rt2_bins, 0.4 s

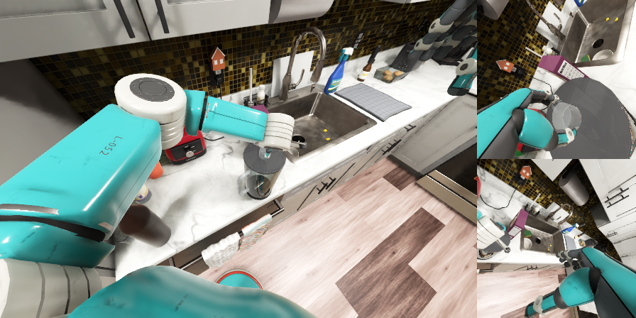R 298 -107 502, 0 0 -100, 100 0 0, 63, tips 10 -8 81, 14 69 82, 3 70 83, -8 70 80, -19 69 68. L 410 38 218, 1 1 -100, -94 -33 -1, 28, tips 10 -11 82, 16 -50 82, 4 -49 82, -6 -28 37, -15 -28 34. Camera 94 21 561, 60 18 -78, 29 -96 0

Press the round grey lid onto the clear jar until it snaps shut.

0 128 128 128 128 128 128 0 128 128 128 128 128 128 128 128 128 128 128 128 128 128 128 128 128 125 128 128 128 202 129 125 127 128 130 128 128 129 128 128 128 128 128 128 128
